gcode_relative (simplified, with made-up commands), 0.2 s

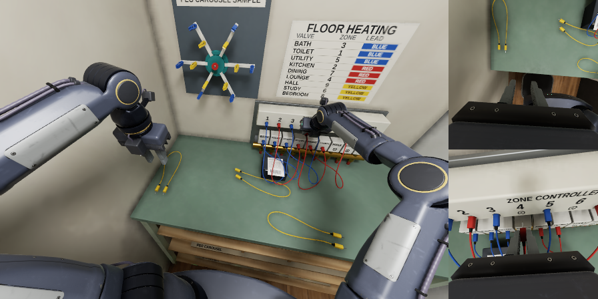R 741 -248 226, 60 0 -80, 0 -100 0, 12. L 346 260 363, 15 0 -99, 0 -100 0, 32. Base. Camera 55 15 709, 72 13 -69, 18 -98 0

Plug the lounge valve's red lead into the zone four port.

T1 G91 G1 X9.5 Y0.1 Z-0.3 A0.1 B-0.1 C0.1 S0.0
